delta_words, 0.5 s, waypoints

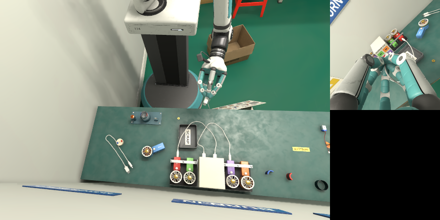R 95 648 330, -27 34 -90, 14 94 31, 3, tips 0 -8 145, 11 -4 145, 6 8 145, -5 8 145, -7 -1 149. Base. Camera 1681, -12 92 38, 99 13 0

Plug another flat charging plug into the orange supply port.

R left 18 down 103 near 112 tipnear 10 ccw 1 tipright 30 close 3t500506496i490503494m493491493r505492495l517504490 B500500500
